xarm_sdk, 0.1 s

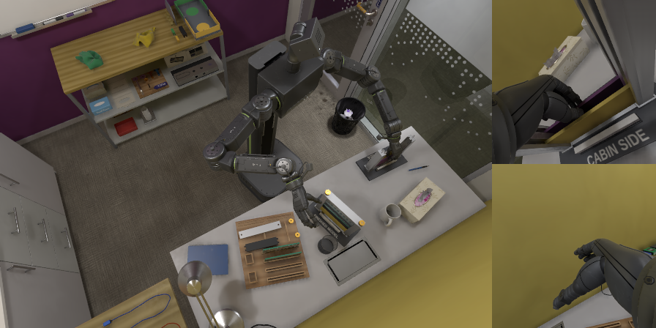R 562 -402 1296, 80 28 -53, 47 -84 26, 81, tips 13 -10 103, 18 89 104, 3 90 105, -11 90 102, -24 88 86. L 600 306 844, 0 0 -100, -97 25 0, 3, tips 13 -31 105, 21 -46 106, 6 -47 105, -8 -36 47, -18 -32 45. Base. Camera 609 -768 2291, -33 28 -90, 68 74 -2
right.set_servo_cartesian([562.1, -402.3, 1296.1, 153.4, -53.8, 51.2])
right.set_gripper_position(850)
right.move_thumb(12.5, -10.4, 103.3)
right.move_index(17.7, 89.0, 104.3)
right.move_middle(3.3, 89.6, 105.3)
right.move_ring(-10.5, 89.9, 102.2)
right.move_little(-23.6, 87.9, 85.7)
left.set_servo_cartesian([599.7, 306.1, 844.2, 179.9, 0.2, -104.3])
left.set_gripper_position(27)
left.move_thumb(13.4, -31.1, 105.0)
left.move_index(20.8, -46.0, 105.9)
left.move_middle(6.3, -46.6, 104.7)
left.move_ring(-8.0, -35.7, 47.1)
left.move_little(-17.5, -32.3, 45.5)
base.move(0.0, 0.0, 0.0)

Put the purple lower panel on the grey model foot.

right.set_servo_cartesian([562.0, -402.2, 1296.2, 153.5, -53.8, 51.2])
left.set_servo_cartesian([599.6, 306.2, 844.5, 179.9, 0.2, -104.3])
left.set_gripper_position(48)
left.move_thumb(13.3, -29.7, 104.9)
left.move_index(20.8, -47.5, 105.9)
left.move_middle(6.2, -47.3, 104.6)
left.move_ring(-8.2, -34.9, 47.5)
left.move_little(-17.5, -33.1, 44.4)
base.move(0.0, -0.2, 0.0)
